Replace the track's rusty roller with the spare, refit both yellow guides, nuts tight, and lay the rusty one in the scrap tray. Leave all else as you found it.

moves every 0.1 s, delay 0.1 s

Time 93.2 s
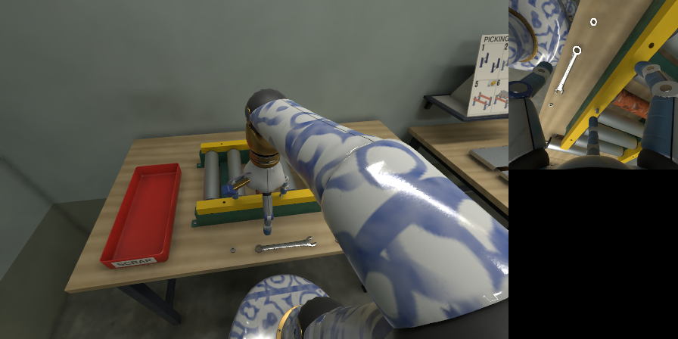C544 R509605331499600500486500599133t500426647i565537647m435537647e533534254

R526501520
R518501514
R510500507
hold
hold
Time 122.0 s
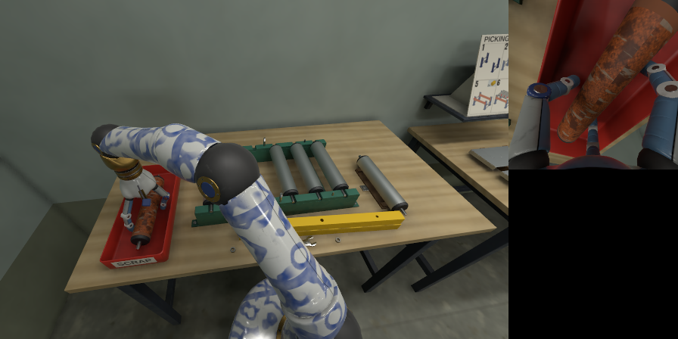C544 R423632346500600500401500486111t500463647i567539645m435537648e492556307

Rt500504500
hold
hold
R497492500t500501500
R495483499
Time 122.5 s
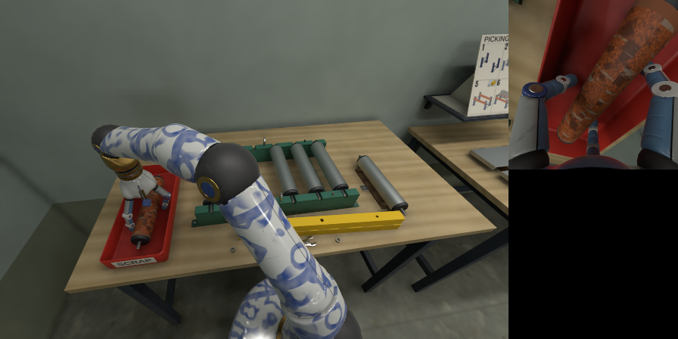C544 R422631346500600500401500486109t500465647i566538647m434538647e492556307

R496472499
R500461500
R506454502500503500500
R515455504500507500500
R531468508500514500500
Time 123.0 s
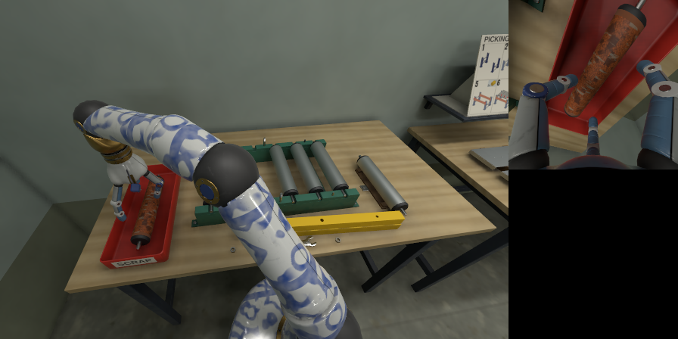C544 R423612346500600500401500490109t500465647i566538647m434538647e494554305

R545484512500521500500
R551493514500524499500
R552497513499525499500
R553499514499525500500
R554499514500525500500
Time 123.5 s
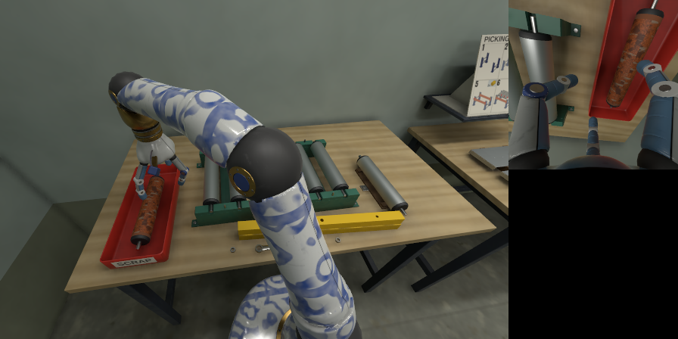C544 R448606353499600500405499530109t500465647i566538647m434538647e511543298

R553498514500525499500
R552498514500524499500
R552499514500524499500
R552499513499525499500
R552499513499525499500
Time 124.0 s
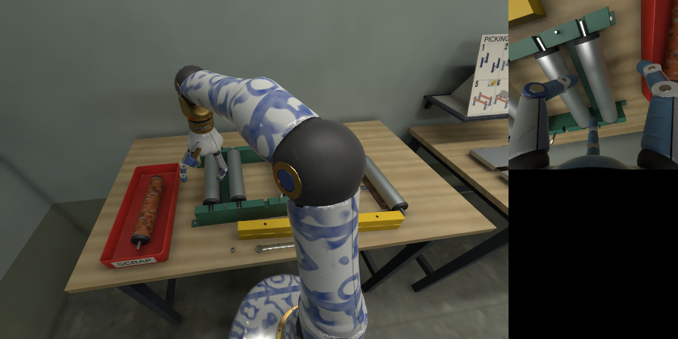C544 R476605360499600500428499570109t500465647i566538647m434538647e522537292

R553499513500525499500
R553499512500525499500
R553499511500525499500
R553500510500525499500
R554500508500526499500
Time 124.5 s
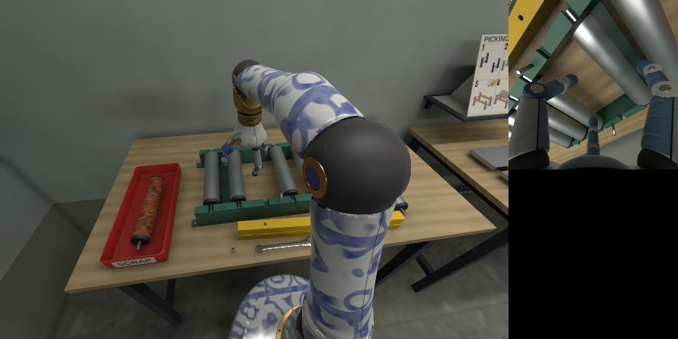C544 R505605367499600500468500595109t500465647i566538647m434538647e529536289

R554500507500526499500
R554500506500526499500
R554500505500527499500
R554500504500527499500
R554500503500527499500
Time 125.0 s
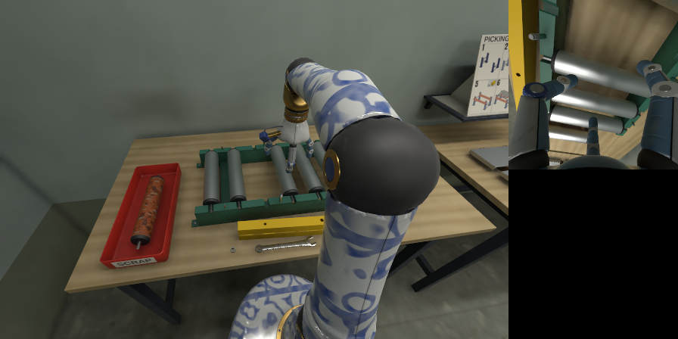C544 R534605370500600500518500598109t500465647i566538647m434538647e534536290

R554500502500527499500
R554500501500527499500
R554500501500527499500
R554501500500527499500
R554501500501527499500
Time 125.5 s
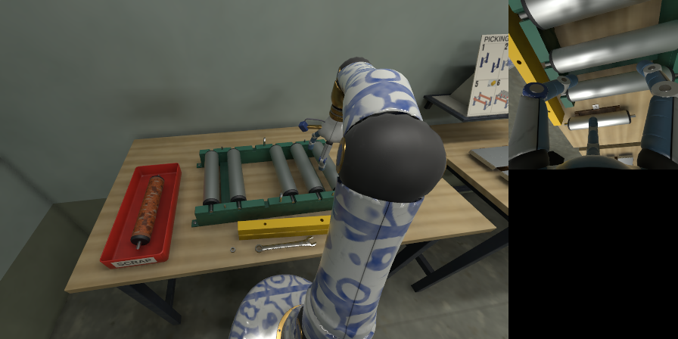C544 R564605371500600499564501577109t500465647i566538647m434538647e539538296

R554501500501527499500
R554501500500527499500
R554501500500527499500
R553502500500527499500
R547508500500524500500
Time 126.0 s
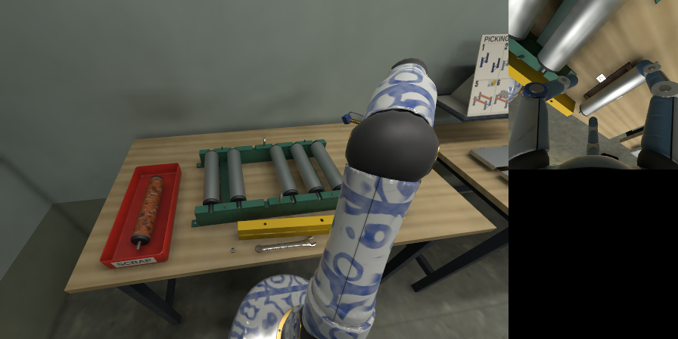C544 R593606371500600500594501535109t500465647i566538647m434538647e548543306

R538515500500519499500
R523519499501511499500
R509519499501504499500
R502512500
hold
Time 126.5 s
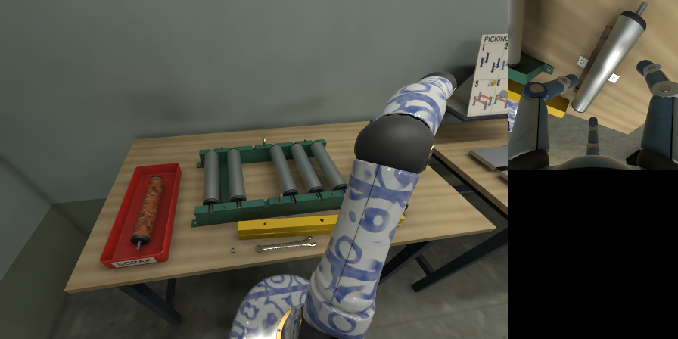C544 R607614371500600500599500512109t500465647i566538647m434538647e552547312

R499500500500500500500
hold
R500501500
R504509501500499500500
R507517502500498500500
R506522502
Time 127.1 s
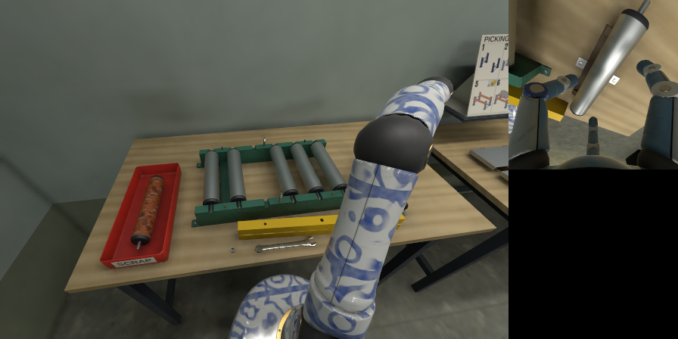C544 R608617371500600500599500513109t500465647i566538647m434538647e553548313

R503524501
R501523500
R499520500
R496513499
R495507499
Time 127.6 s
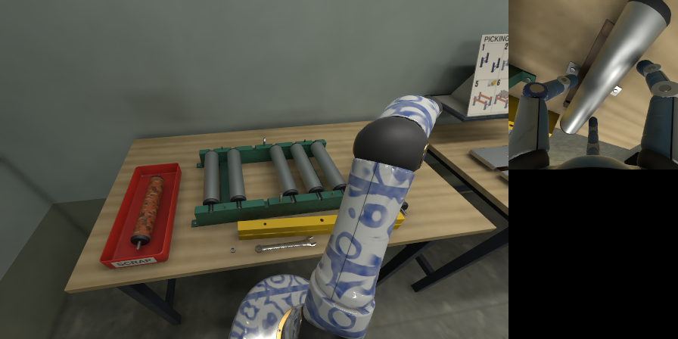C544 R609629372500600500599500513109t500465647i566538647m434538647e554550315

R496503499
Rm500499500
R499500500m500497499
Ri499497500m500495499
Rt500511499i499496500m499493499
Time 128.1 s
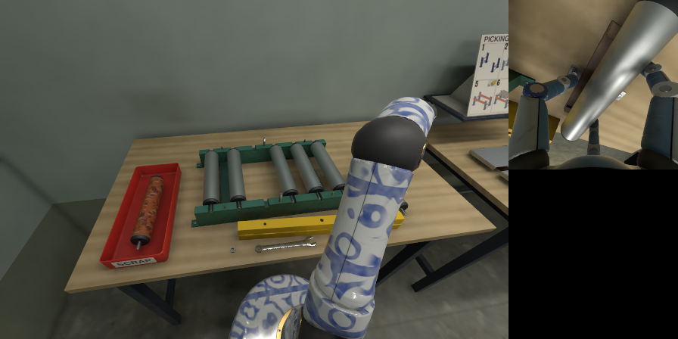C544 R608630371500600500599500514110t500465647i566539647m434540646e553550314

Rt500514501i499495500m499492500
Rt500514502m499492502
R498500500500500500500t500515500i500496501m499492503
R498500500t500517497i500498502m502492504
Rt500523492m502492504
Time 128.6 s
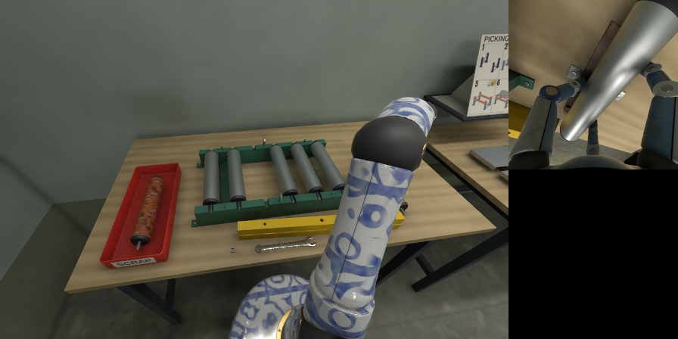C544 R608630371500600500599500514100t500480650i566539646m433539647e553549314

Rt500526488i501497502m503492503
R500500500
Rt500507495i500494499m499498498
Rt500509493i504492498m494498496
Rt500512491i508490497m491496495
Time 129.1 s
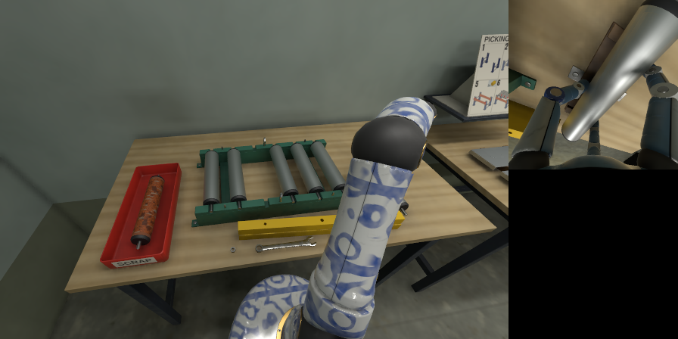C544 R608630371500600500599500514101t500483648i566542646m432542646e553549314

Rt500517489i506486498m493492497
Rt500521487i504485499m499487499
Rt500525487i500484501m505482503
hold
R500497500
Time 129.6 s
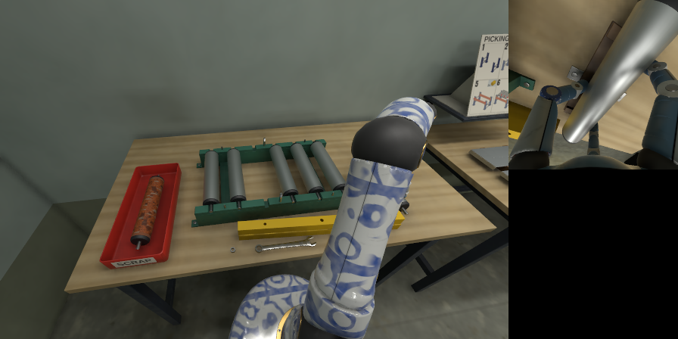C544 R608631371500600500599500514103t500483648i570538644m429542643e553549314

Rt500508498i495500503
Rt500512497i491500505
Rt500518494i490501505
Rt500524490i491497505
Rt500528486i493493504
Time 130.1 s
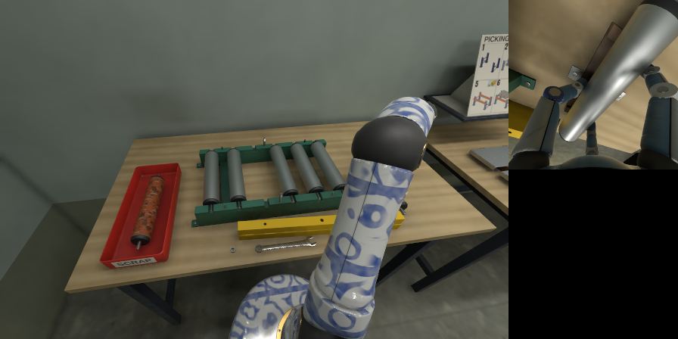C544 R608630372500600500599500515101t500482650i563543648m427537643e553549314

R501493500t500530483i498488501
R501482500
R500469500t500506495i509493496
R500457500t500508492i513490495
R495453500t500509492
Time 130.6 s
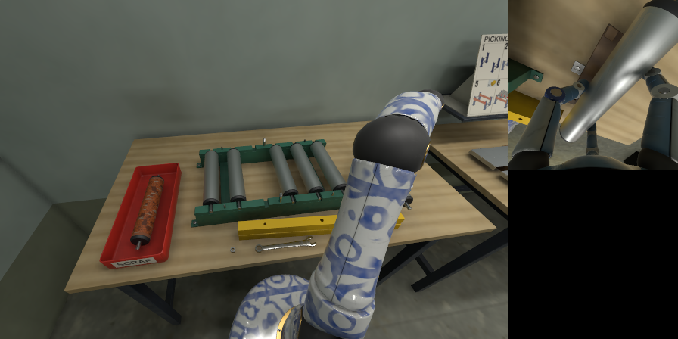C544 R608618372500600500599500514103t500481649i566541646m427536643e553548312

R486456500t500517488i510488496
R472468501t500525486i504487499
R458484501t500526487i499486503
R448495502
R445499501
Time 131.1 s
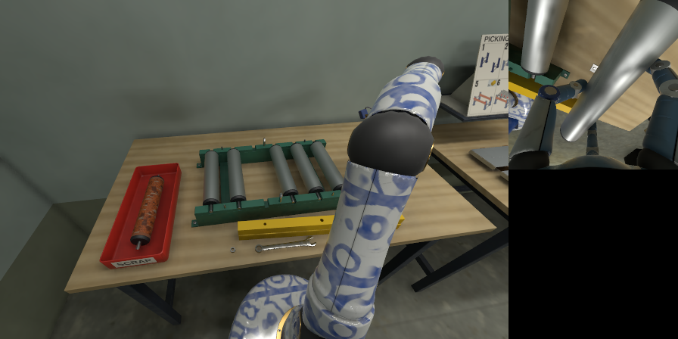C544 R591605372500600500599500514105t500482647i573538644m429539644e545542305

R445499501
R445499501
R446499502
R446498501
R446498501
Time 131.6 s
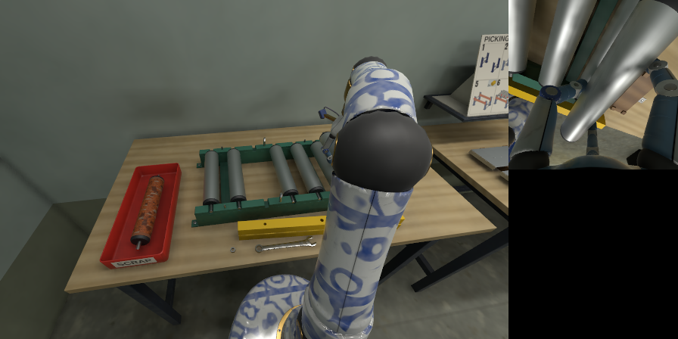C544 R561605373500600500599500514105t500482648i573538644m429539644e536538295

R446498501
R446499502
R446498502
R446498501
R446499501
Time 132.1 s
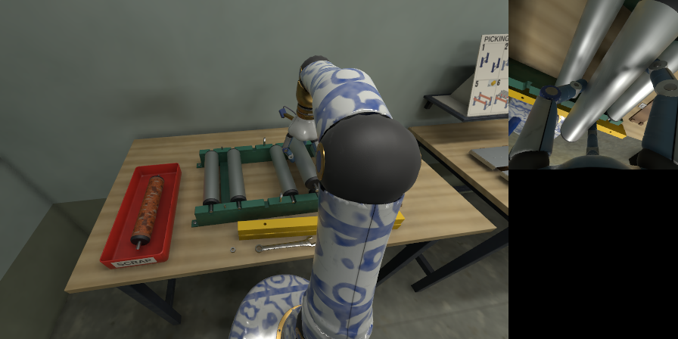C544 R531605374500600500599500514105t500482648i573538644m429539644e530537292

R446499501
R446499502
R453505501
R466517501500500500500
R481523500
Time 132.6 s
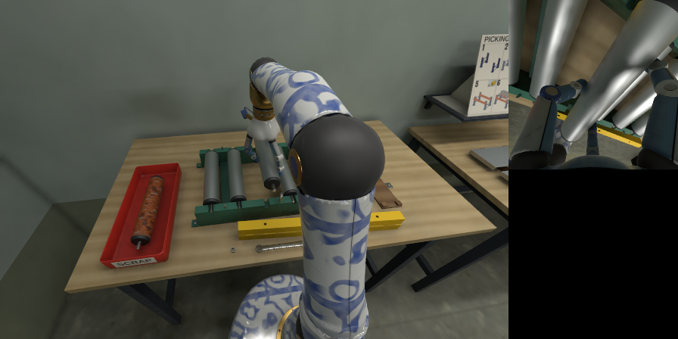C544 R507607374500600500599500514105t500482648i573538644m429539644e524538295

R493523499
R499515499
R500506500
hold
hold
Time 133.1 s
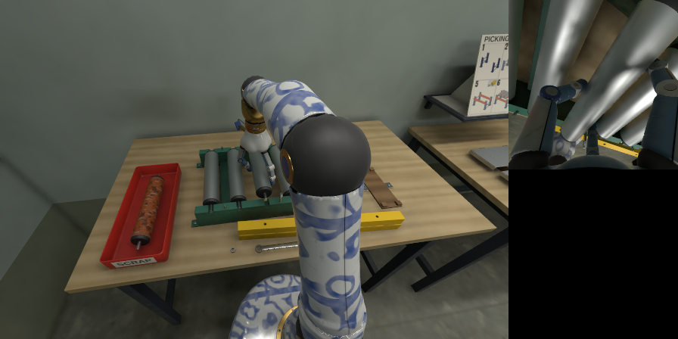C544 R503616374500600500599500514105t500482648i573538644m429539644e522539297

hold
hold
R501499499
R501500499
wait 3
R501501500
R502504500499500500500
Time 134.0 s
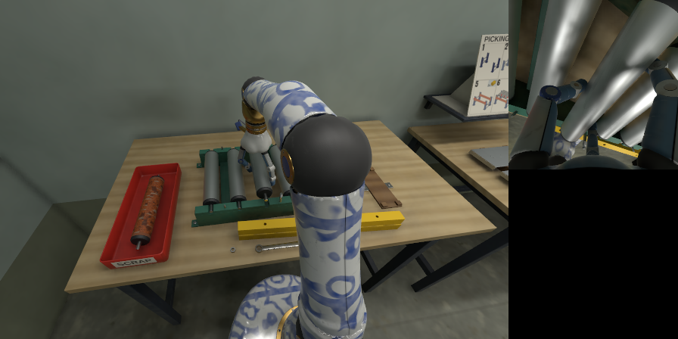C544 R504617374500600500599500514105t500482648i573538644m429539644e522539297

R502506500
R501506500499500499500
R500506500
R500506500500500500500
R500506499
